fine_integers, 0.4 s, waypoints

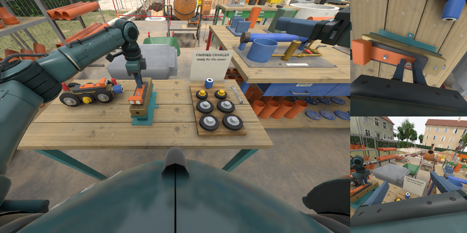R 432 -276 1252, 93 35 -7, 36 -86 36, 110. L 585 168 966, 0 1 -100, 100 8 0, 21. Base. Head 0 50. Camera 106 0 1292, 64 0 -77, 0 -100 0
43166,-27592,125220,21431,8214,21401,11000,58524,16848,96623,-21298,-23014,-74,2093,0,0,0,12,8715

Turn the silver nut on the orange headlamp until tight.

43180,-27631,125145,21437,8207,21401,11000,58481,16849,96565,-8551,-30188,-120,2093,13,-13,-7,11,8710
